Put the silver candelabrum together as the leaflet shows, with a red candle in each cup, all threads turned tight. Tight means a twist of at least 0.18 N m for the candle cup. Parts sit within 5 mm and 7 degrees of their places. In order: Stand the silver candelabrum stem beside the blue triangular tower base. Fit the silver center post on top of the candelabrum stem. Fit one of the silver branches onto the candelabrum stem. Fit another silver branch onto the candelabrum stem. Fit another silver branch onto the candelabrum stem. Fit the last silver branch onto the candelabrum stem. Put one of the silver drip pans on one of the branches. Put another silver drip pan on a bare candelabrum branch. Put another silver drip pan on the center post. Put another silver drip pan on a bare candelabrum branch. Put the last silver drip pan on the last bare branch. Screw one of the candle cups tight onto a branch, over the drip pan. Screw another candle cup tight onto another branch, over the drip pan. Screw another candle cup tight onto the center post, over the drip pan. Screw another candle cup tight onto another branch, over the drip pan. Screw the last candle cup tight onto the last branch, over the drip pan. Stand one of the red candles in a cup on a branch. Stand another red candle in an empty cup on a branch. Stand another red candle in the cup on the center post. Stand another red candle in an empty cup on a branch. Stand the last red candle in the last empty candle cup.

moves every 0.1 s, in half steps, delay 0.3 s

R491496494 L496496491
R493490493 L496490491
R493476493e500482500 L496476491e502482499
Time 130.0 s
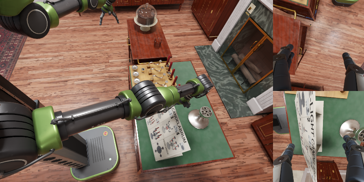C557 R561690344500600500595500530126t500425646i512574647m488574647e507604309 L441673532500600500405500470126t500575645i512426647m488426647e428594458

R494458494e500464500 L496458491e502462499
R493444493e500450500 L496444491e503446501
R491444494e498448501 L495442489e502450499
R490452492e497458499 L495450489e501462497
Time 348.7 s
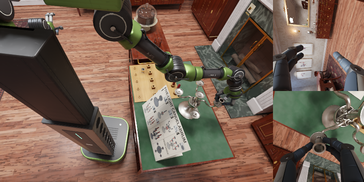C557 R639699361495600502420495560024t500479644i512518646m488520646e541633365 L355645483487518597502598482080t500549646i512452647m488452647e372654354

R499498498499546498500t500516494i500490496m500486495
R497498499497592499500t500513496i500492498m500486496
R497496499496620501500i500492498
R499498498496628501500t500515495i500491497m500485495
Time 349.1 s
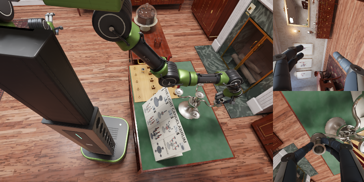C557 R639699361497600501404496527019t500481643i512514644m488520646e538635364 L355645482487518598502598482080t500549646i512452647m488452647e372654354

R501496497493626500500m500484495
R499496496493618500500t500513495i500492497m500485495
R499496496493588500500t500511496i500493498m500487496
R501494494494552499500t500509497i500494498m500488496
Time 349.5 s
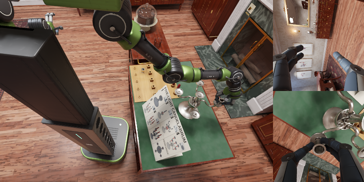C557 R639699361496600503439496579019t500481644i512514645m488520646e547627368 L355645483487518598502598482080t500549646i512452647m488452647e372654354

R501494494497524499500i500494498
Rt500508498i500495498m500489497
Rt500507498
hold
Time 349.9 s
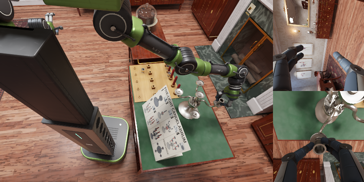C557 R639699361497600501480498598019t500481644i512514645m488520646e555616370 L355646483487518597502598482080t500549646i512452647m488452647e372654353

R501496494500498500500t500504499i500496499m500493498
R501496494499492498500t500501500i500499500m500498500
R502496496499476498500t500499500i500501500m500501500
R501496497502442499500t500498500i500501500m500501500
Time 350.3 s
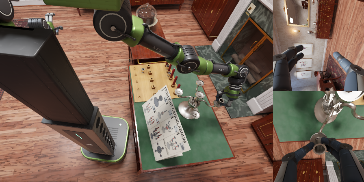C557 R639699361497600501482498598020t500481644i512515645m488521647e556615370 L355645483487518597502598482080t500549646i512452647m488452647e372654353

R500496500503408498500
R499498498503384498500i500499499
R498496497503372498500
R498496497502366496500
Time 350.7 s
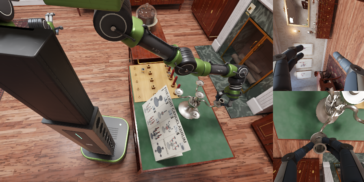C557 R639699361496600501463497593024t500479644i512518646m488522647e549624369 L355645483487518597502598482080t500549646i512452647m488452647e372654354

R499496498504376495500t500498501i500501501m500498500
Rt500507498i500495499m500491497
R501496497499476496500t500517494i500488496m500485495
R498498497499540498500t500522491i500484494m500483494
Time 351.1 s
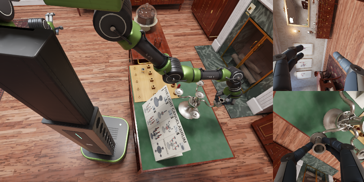C557 R639699361495600501411495545025t500478645i512517646m488522647e539634364 L355645483487518597502598482080t500549646i512452647m488452647e372654354

R498498497498588501500t500515494i500490496m500487495
R498498497497618499500t500513495i500491497m500487496
R498498497496628501500
R498496497493626500500t500513496
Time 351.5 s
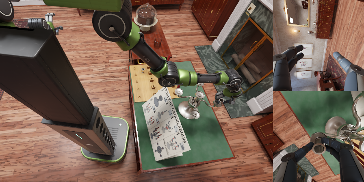C557 R639699361496600501407496536020t500481644i512515645m488519646e539634365 L355645483487518598502598482080t500549646i512452647m488452647e372654354

R499496496493618500500t500511496i500492497m500488496
R499496496493588500500t500505499i500496499m500494499
R498494494496546501500t500499500i500499500m500499500
R499494496497488499500t500498500i500501500m500501500
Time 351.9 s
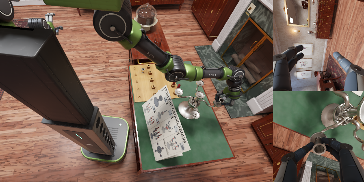C557 R639699361496600502452496587020t500481644i512515646m488519646e549624369 L355645483487518598502598482080t500549646i512452647m488452647e372654354

R499496496502436499500
R499496498503398498500
R498496497503378498500
R496496498503370498500i500497499
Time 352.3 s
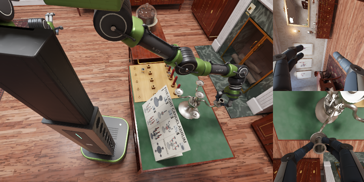C557 R639699361497600501470498595024t500479644i512518646m488521647e551622369 L355645483487518597502598482080t500549646i512452647m488452647e372654353

R496496498502366496500
R499496498502392496500t500502500m500496499
R501498497501440494500t500512496i500491497m500488496
R501498497501502497500t500521491i500484494m500482493
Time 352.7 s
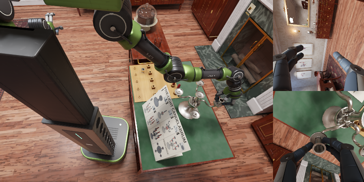C557 R639699361495600502417495555024t500478644i512517646m488521647e540633365 L355645483487518597502598482080t500549646i512452647m488452647e372654354

R498498497499562498500t500518493i500487495m500484494
R498498497498602501500t500516494i500489496
R499498498496624501500t500516494m500483494
R499496498494628502500m500484494
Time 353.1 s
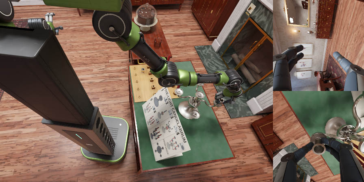C557 R639699361497600501405496530019t500481643i512513645m488519646e538635364 L355645482487518598502598482080t500549646i512452647m488452647e372654354

R499496496493624500500t500515495i500491497m500485495
R499496496493610500500t500511497i500493498m500488497
Rt500503499i500497499m500496499
R499494496496524501500t500499500i500500499m500500499
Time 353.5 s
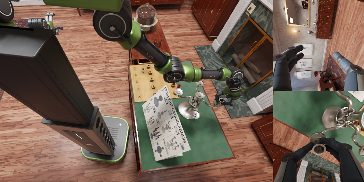C557 R639699361496600503443496582019t500481643i512514645m488519646e548626368 L355645483487518598502598482080t500549646i512452647m488452647e372654354

R499496496499466498500t500499499i500500499m500500499
R501496497502420499500
R501496497503388498500
R498496497503374498500m500499500
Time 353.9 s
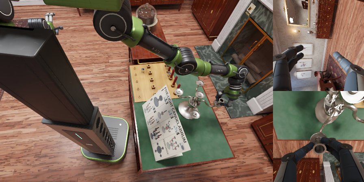C557 R639699361496600501474498597022t500480644i512516645m488521646e552620369 L355646483487518597502598482080t500549646i512452647m488452647e372654353

R498496497502368496500t500501500i500496499
R499496498504372495500t500498502i500500501m500499500
R499496498501410494500t500508499i500494499m500491498
R501496497499462496500t500516494i500489496m500486495
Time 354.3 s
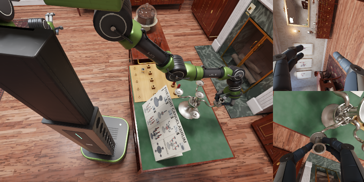C557 R639699361495600502424495564023t500479643i512517645m488521646e541632366 L355645483487518597502598482080t500549646i512452647m488452647e372654354

R498498497499528498500t500518493i500486495m500486495
R498498497498580501500t500514495i500488496m500488496
R498498497498614501500t500512497i500490497
R498498497496628501500t500512496
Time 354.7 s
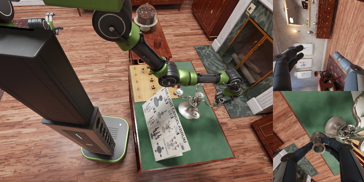C557 R639699361497600501403497525020t500480644i512515645m488519646e538635364 L355645483487518598502598482080t500549646i512452647m488452647e372654354

R499498496493626500500t500514495i500489496
R499496496493620500500m500487496
R499496496493594500500t500507498i500494498m500493498
R498496494496554501500t500501500i500499500m500499500
